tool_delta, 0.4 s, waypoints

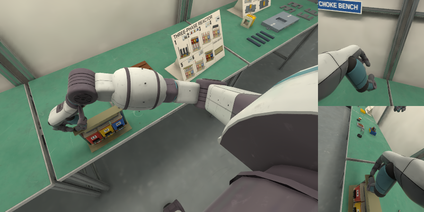R -336 570 266, 0 100 0, -100 0 -9, 0, tips 24 42 133, 27 71 136, 9 55 85. L -790 355 211, 12 67 73, 84 32 -43, 18, tips 24 -31 134, 25 -86 135, 8 -54 93. Base. Camera 1500, 0 83 55, 100 0 0

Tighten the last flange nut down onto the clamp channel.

R500500500500500500504t499495500i500505500m500500503 L500500500500500500501t500501500i500500500m500500500 B500500500
